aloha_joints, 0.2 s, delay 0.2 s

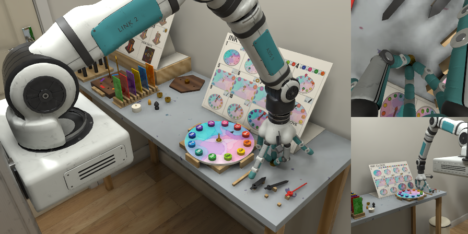R joints 12 61 87 0 31 -88, 623 -116 19, 0 0 -100, 23 97 0, 10, tips 0 -12 144, 107 -35 134, 8 11 145, -8 10 145, -108 -35 134. Torso joints 812. Base. Camera -62 -584 721, 48 68 -55, 79 -61 -7
[0.203, 1.066, 1.525, -0.003, 0.548, -1.539, 0.06, 0.000, -0.012, 0.144, 0.107, -0.035, 0.134, 0.008, 0.011, 0.145, -0.008, 0.010, 0.145, -0.108, -0.035, 0.134, 0.812, 0.000, 0.000, 0.000]

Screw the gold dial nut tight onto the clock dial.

[0.203, 1.067, 1.524, -0.004, 0.548, -1.539, 0.00, 0.000, -0.008, 0.143, 0.103, -0.034, 0.138, 0.006, 0.008, 0.144, -0.006, 0.007, 0.144, -0.103, -0.034, 0.138, 0.812, 0.000, 0.000, 0.000]
